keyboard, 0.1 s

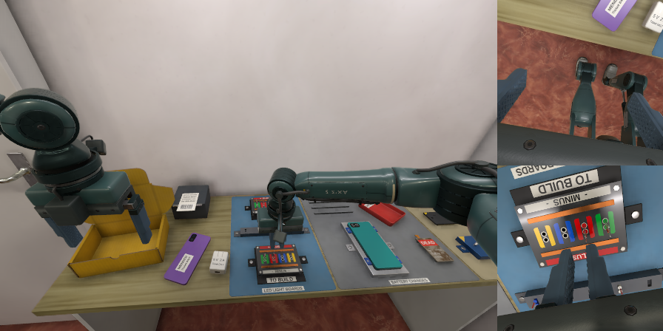R 81 472 351, 1 100 0, -100 1 -6, 15. L -240 279 220, 0 100 0, 100 0 6, 110. Base. Camera 537, 0 52 85, 100 0 0

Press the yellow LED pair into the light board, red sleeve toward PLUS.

R> d9 w19 z9
